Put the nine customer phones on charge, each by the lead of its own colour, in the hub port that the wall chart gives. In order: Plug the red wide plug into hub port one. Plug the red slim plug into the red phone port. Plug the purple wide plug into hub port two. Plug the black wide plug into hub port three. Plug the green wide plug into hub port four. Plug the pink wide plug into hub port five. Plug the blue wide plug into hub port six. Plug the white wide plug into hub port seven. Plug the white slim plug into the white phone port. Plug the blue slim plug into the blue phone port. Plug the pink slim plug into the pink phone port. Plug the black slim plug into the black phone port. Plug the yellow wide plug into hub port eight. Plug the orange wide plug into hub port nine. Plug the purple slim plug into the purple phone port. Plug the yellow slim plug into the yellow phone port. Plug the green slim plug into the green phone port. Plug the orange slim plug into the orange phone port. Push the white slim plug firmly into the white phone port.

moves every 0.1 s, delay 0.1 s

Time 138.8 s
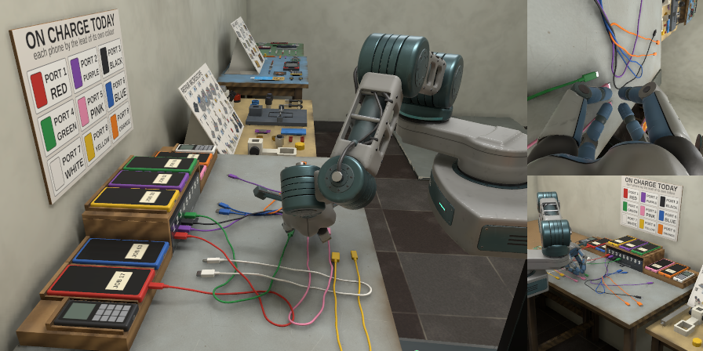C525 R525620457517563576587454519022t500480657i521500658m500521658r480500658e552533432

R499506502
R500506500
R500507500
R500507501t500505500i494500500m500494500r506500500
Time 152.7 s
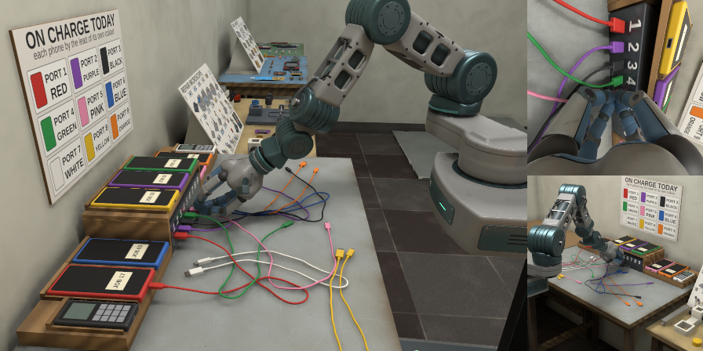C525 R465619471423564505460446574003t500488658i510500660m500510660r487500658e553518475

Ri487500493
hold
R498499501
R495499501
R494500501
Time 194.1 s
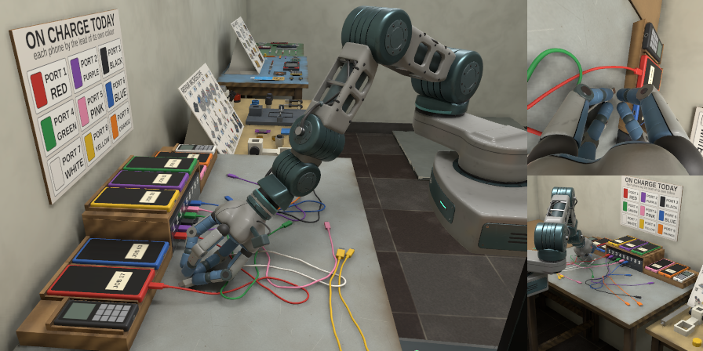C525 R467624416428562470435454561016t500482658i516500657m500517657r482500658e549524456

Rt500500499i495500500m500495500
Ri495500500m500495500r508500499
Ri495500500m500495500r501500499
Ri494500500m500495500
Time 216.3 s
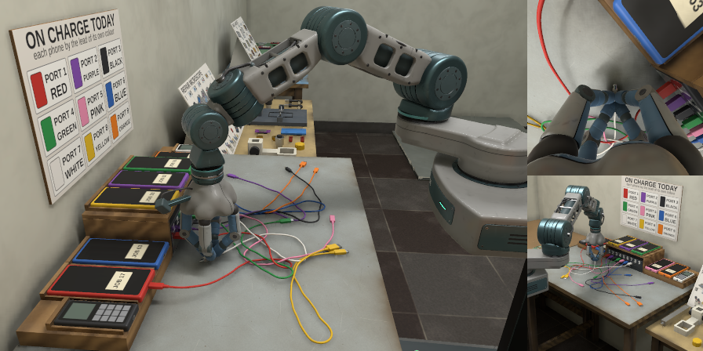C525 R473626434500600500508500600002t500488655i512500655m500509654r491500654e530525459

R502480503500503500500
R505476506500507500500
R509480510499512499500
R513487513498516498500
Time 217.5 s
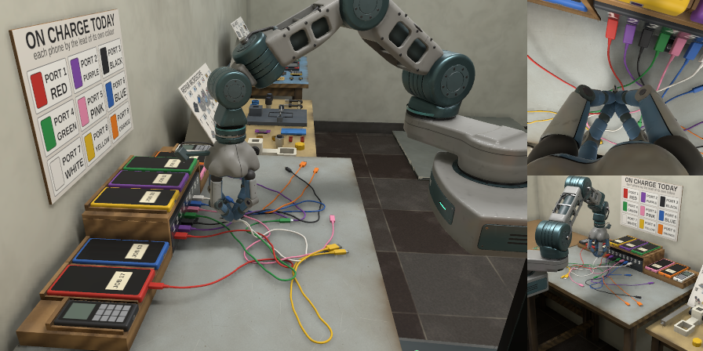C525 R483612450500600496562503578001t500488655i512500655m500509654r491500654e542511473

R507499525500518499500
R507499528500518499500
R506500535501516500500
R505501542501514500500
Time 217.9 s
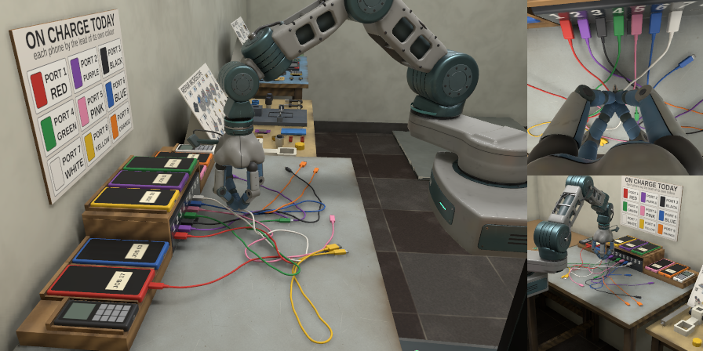C525 R486612461500600496581503558001t500488655i512500655m500509654r491500654e546508479

R504501544500510500500
R502502545500507500500
R502502545500506500500e505504523
R502502545500507500500e506504523
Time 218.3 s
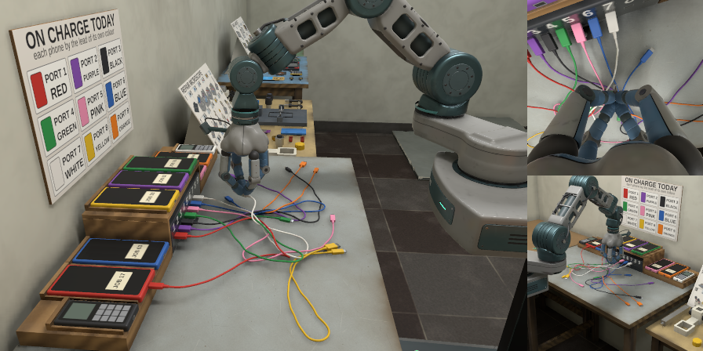C525 R488612479499600496590503544001t500488655i512500655m500509654r491500654e549507488

R502502545500506500500e503504522
R501502545501506500500e503506521
R501502544501506500500e503505520
R502502543500506500500e501504520
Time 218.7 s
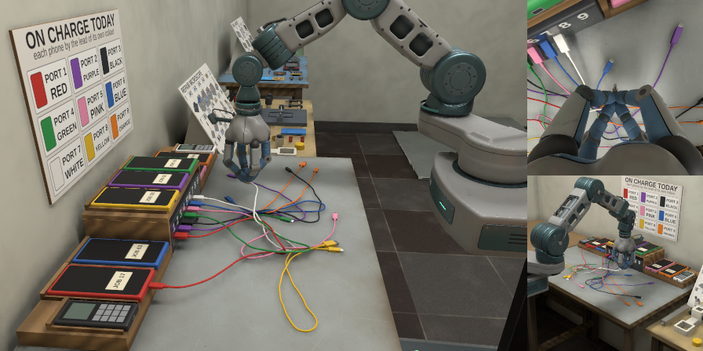C525 R489613499499600497594502535001t500488655i512500655m500509654r491500654e551509498

R501502535500505500500e501505517
R500501526501504500500
R501500514
R500500505
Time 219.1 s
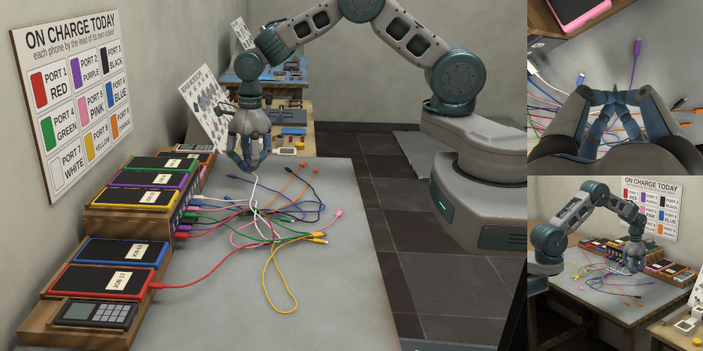C525 R489614514498600497596502528001t500488655i512500655m500509654r491500654e551511505

hold
R500500500
hold
hold
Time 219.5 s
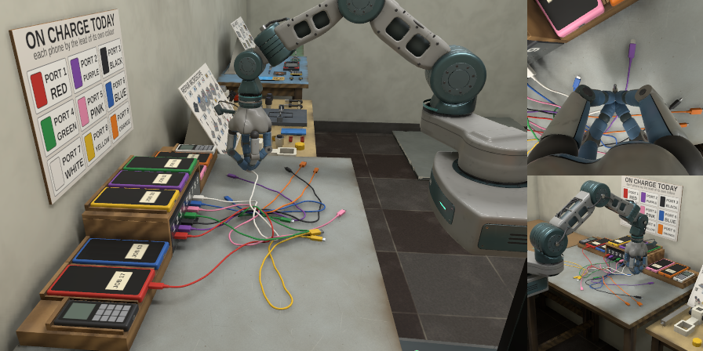C525 R490614515498600497596502528001t500488655i512500655m500509654r491500654e551511506

hold
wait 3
R500500500499500500500
hold
hold
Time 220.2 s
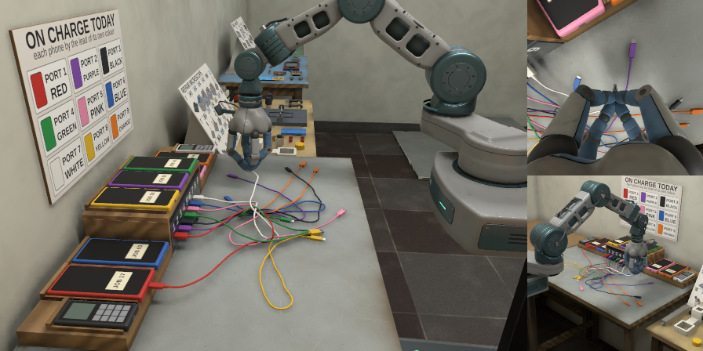C525 R490614515498600497596503528001t500488655i512500655m500509654r491500654e551511506

hold
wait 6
R497501510503497499500
R493501521507494497500
R491502526508492496500
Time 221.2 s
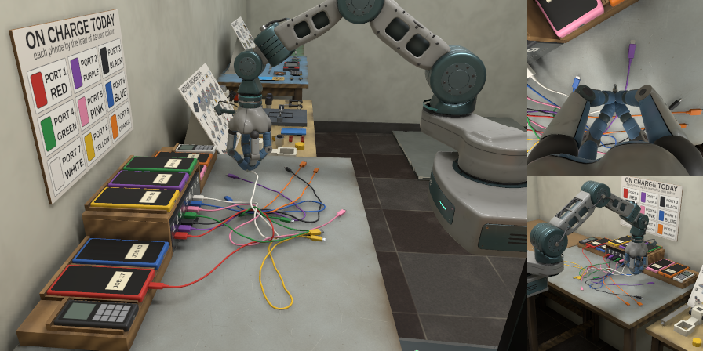C525 R489614517499600498596502529001t500488655i512500655m500509654r491500654e551512506

R490502525508491496500
R491501526509491497500
R491501526510491497500
R492501525509492497500
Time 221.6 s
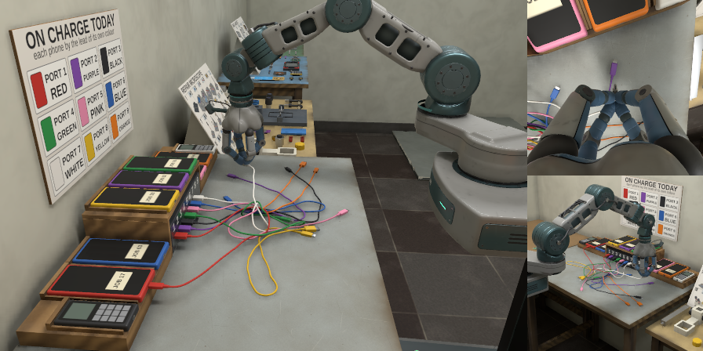C525 R485615529504599510591492540001t500488655i512500655m500509654r491500654e544517505

R493502522508493497500
R496501514506495499500
R499500505503498500500
hold
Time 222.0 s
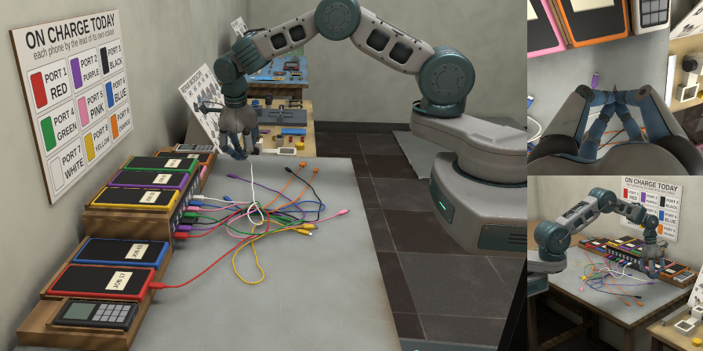C525 R483616538506598520586485548001t500488655i512500655m500509654r491500654e539520504

hold
hold
hold
hold
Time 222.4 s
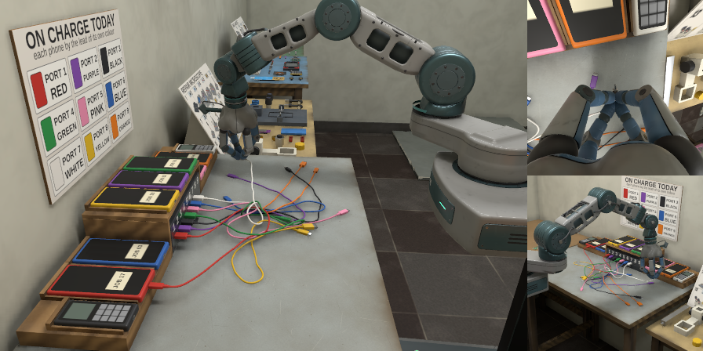C525 R483615538506598521586484548001t500488655i512500655m500509654r491500654e539520504

hold
hold
R496501507503498499500
R492503514505495499500
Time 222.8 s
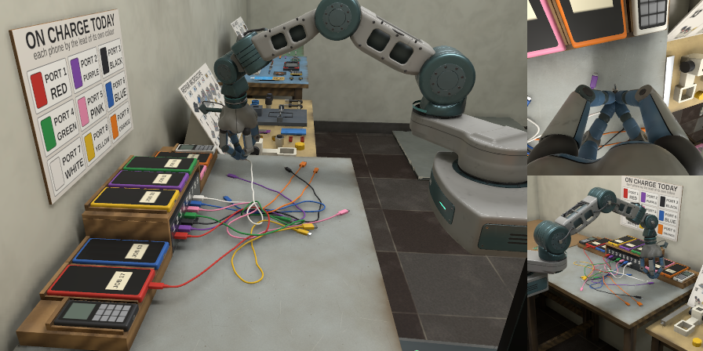C525 R483615539506597522586484548001t500488655i512500655m500509654r491500654e539520504

R490504517506494499500
R491503518506494499500
R491503518507494498500
R490503518507495499500
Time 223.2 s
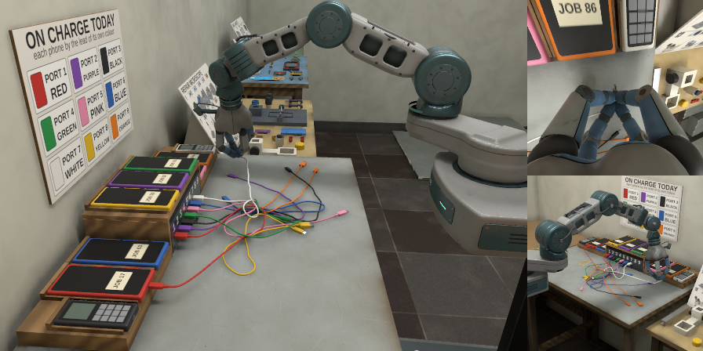C525 R479617546506595530581478554002t500488655i512500655m500509654r491500654e535524503

R491503517507495499500
R492502518507494499500
R491503517506494500500
R492503515506495500500
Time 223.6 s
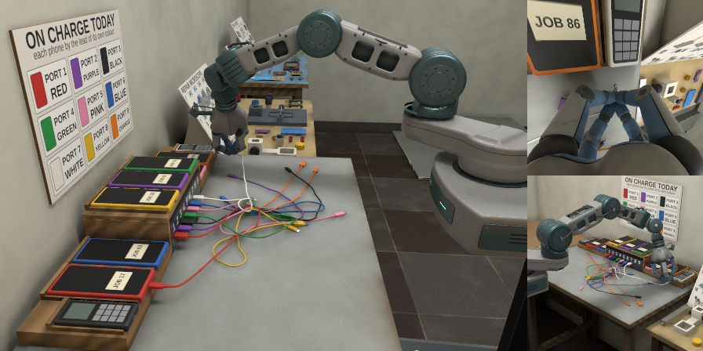C525 R475618554505592539576471558002t500488655i512500655m500509654r491500654e530529503

R496501509
hold
hold
R500500500
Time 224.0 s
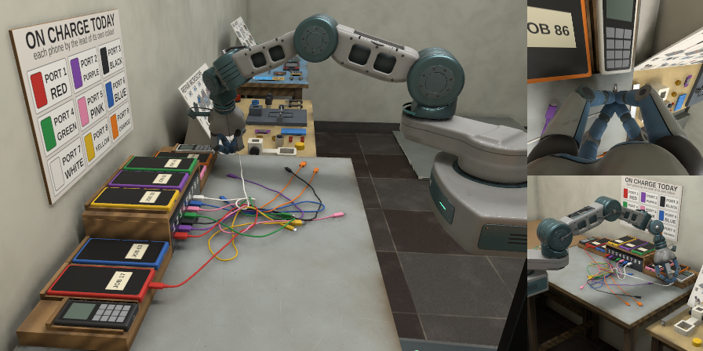C525 R473618557503590543574469560002t500488655i512500655m500509654r491500654e529531503

hold
hold
R493500501500496500500
R488500502500493499500
R488500502500494499500
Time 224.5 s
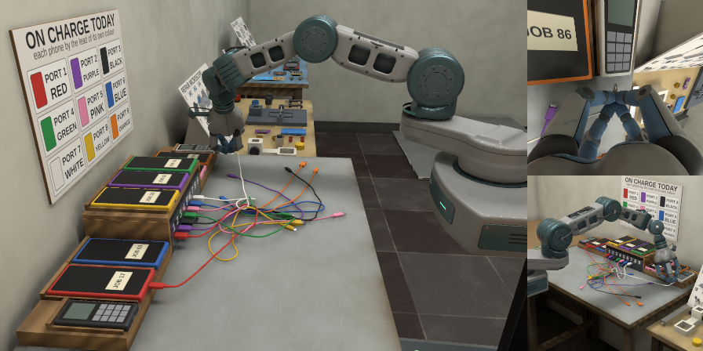C525 R471618557502590543572469562002t500488655i512500655m500509654r491500654e528532503

R493500501500497500500
R496500501
R497500501
hold
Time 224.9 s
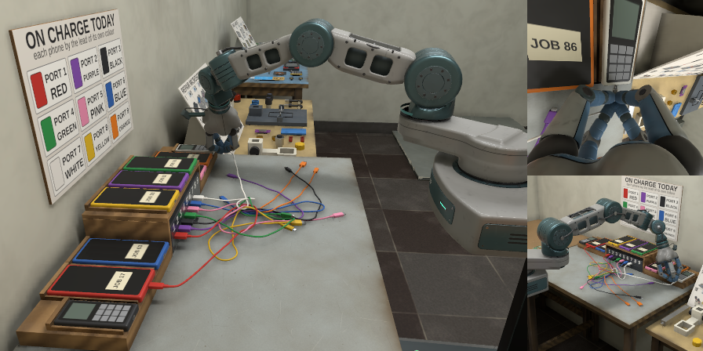C525 R468618558501590543569469565002t500488655i512500655m500509654r491500654e526534502

R498500500
hold
hold
hold
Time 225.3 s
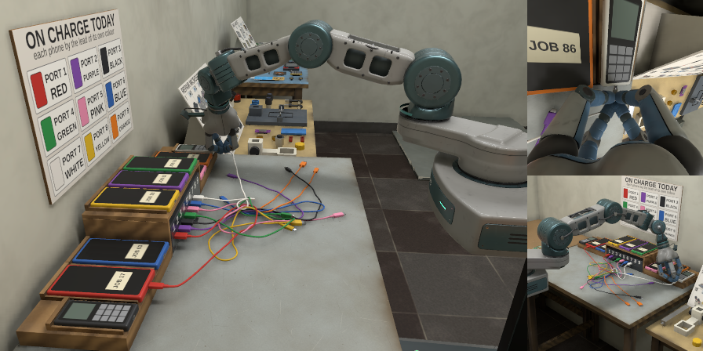C525 R468619558501590543569468565002t500488655i512500655m500509654r491500654e526535502

R498499500
R496499500
R495500500
R495500499
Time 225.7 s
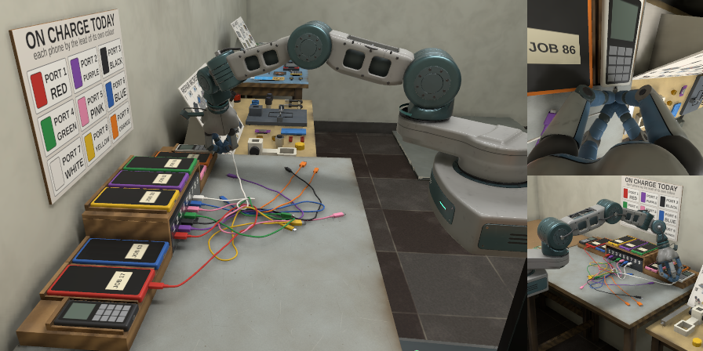C525 R468619558501590543569468565002t500488655i512500655m500509654r491500654e525535502

R495499499
hold
R494500499
hold
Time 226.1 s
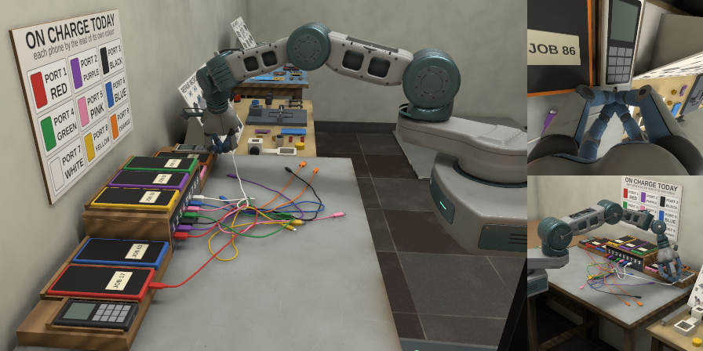C525 R468619558501590543569468565002t500488655i512500655m500509654r491500654e525536502

hold
R494500500
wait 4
R494500499501499503500
R494501500501499508500
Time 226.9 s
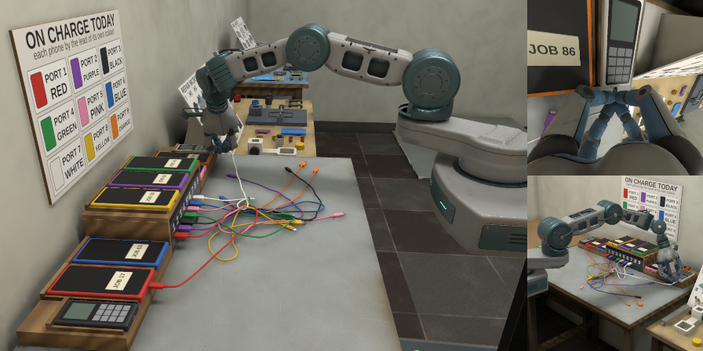C525 R468619558502590543569468564002t500488655i512500655m500509654r491500654e524536501

R494501499
R492499500500498499500
R490498500499499492500
R490497500499499491500
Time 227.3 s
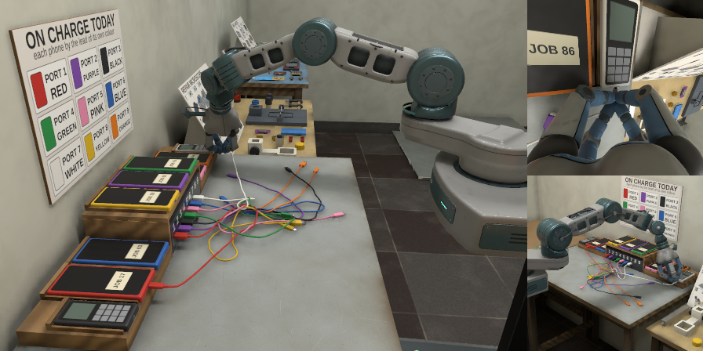C525 R468619558498590543570470565001t500488655i512500655m500509654r491500654e526535502

R492498499500499495500
hold
R496500499501499500500
hold
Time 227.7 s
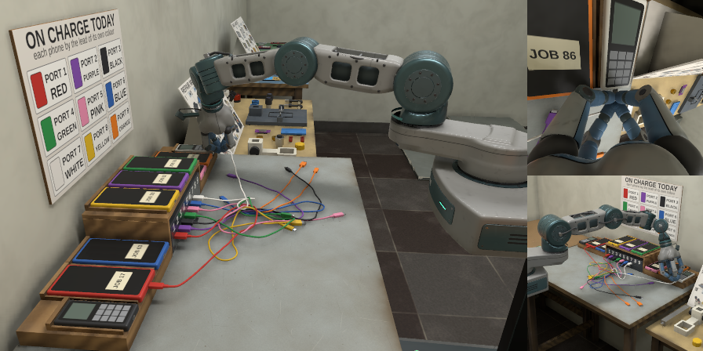C525 R466618558507591542567465565001t500488655i512500655m500509654r491500654e519543497

hold
hold
R496500499501499502500
R495501499501499507500
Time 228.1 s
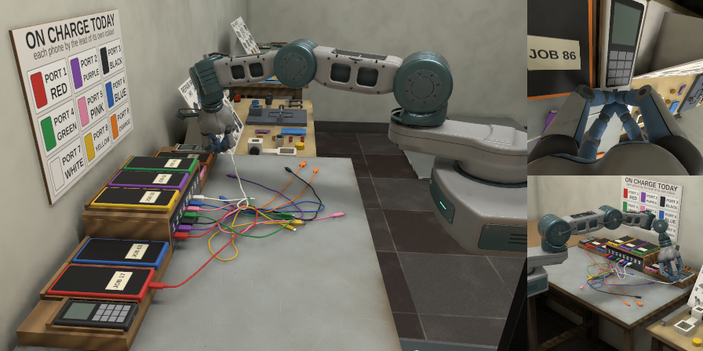C525 R466618558507590542567464565001t500488655i512500655m500509654r491500654e518544497

R495502499500499509500
R491500498500498501500
R490499498499499495500
R492499499
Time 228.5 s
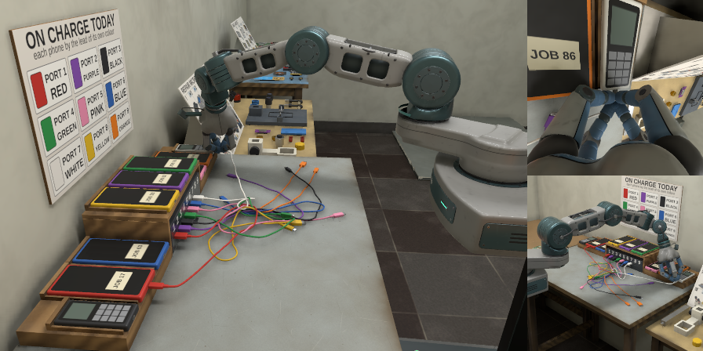C525 R466618558503590543569467565001t500488655i512500655m500509654r491500654e522540500

hold
R493500500501498501500
hold
R493500499
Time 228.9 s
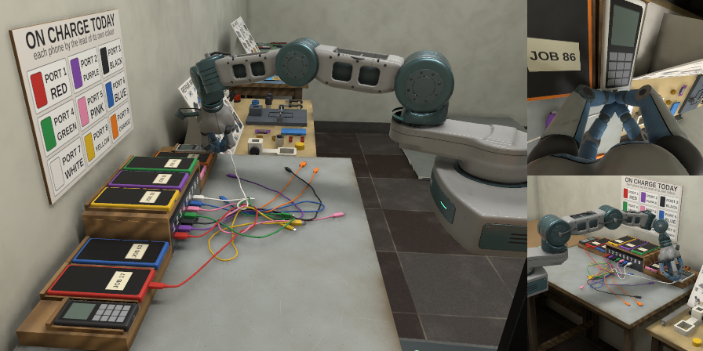C525 R466618558506590542568465565001t500488655i512500655m500509654r491500654e518544497

hold
hold
R498500500500499500500
R498500499500499501500t500520487
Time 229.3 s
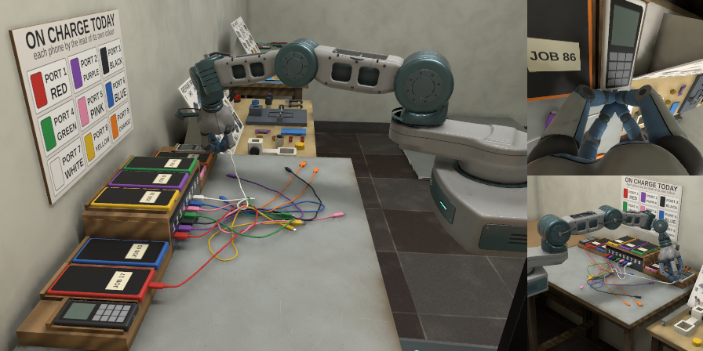C525 R466618558506590542568465565001t500488655i512500655m500509654r491500654e518544497

Rt500514492i477500485m500480486r519500487
R499500498t500502498i494500496m500497497r503500498
Rt500493502i506500501m500510503r490500503
R499500499t500492502i509500502m500511503r489500503
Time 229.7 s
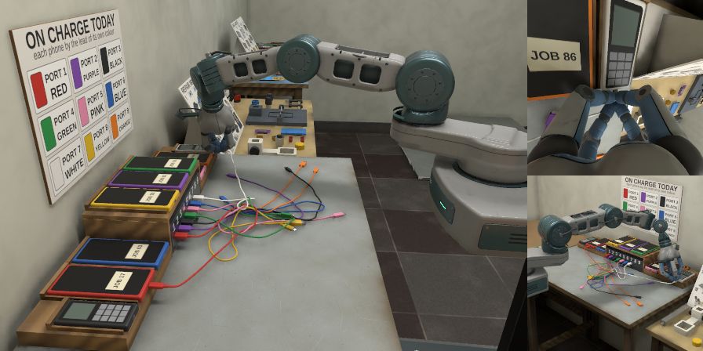C525 R466618558506590543568465565002t500488655i512500655m500509654r491500654e520542498

R500498500t500491503r491500503
R501496499t500490504i505500502
R502492498t500491503
R504488498
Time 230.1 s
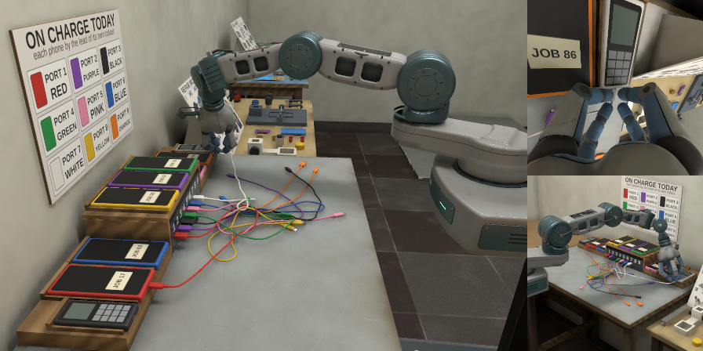C525 R467617558505590543568465565018t500482657i520500657m500519657r481500657e521540499

R508483499
R510482500t500502500
R507488500t500504499
Rt500504499
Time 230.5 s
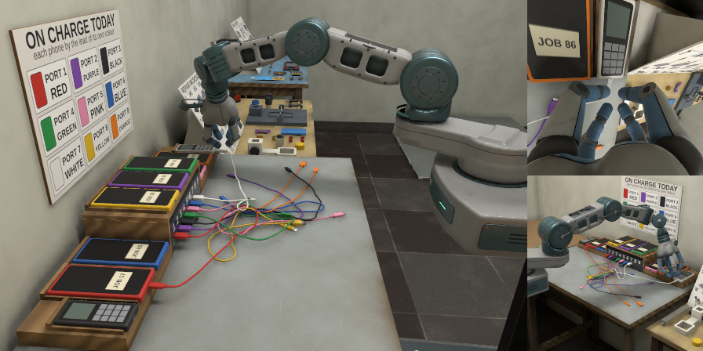C525 R469610558505590543568466565025t500476659i521500658m500520657r480500657e524532500

hold
hold
hold
hold
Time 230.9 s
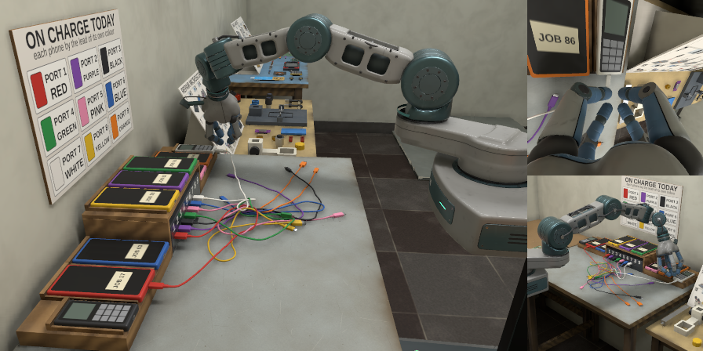C525 R470610558505590542568466565022t500479658i521500658m500520657r480500657e525531500

hold
R500500501
hold
hold
hold
